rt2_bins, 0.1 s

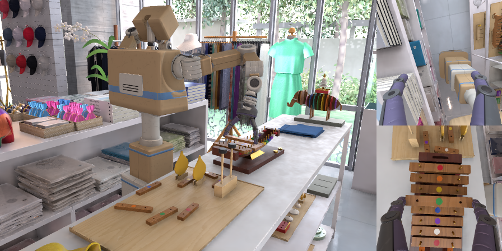R 33 -555 121, -41 -2 -91, -6 100 0, 126, tips 0 -76 145, 0 75 146. L 332 240 255, 0 0 -100, 0 -100 0, 126, tips 0 75 146, 0 -74 147. Base. Camera -1031 -1252 498, 70 66 -25, 69 -73 1

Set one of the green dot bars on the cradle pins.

0 128 128 128 128 127 128 15 128 128 128 128 128 128 128 128 128 128 128 128 0 128 128 128 128 128 128 128 128 128
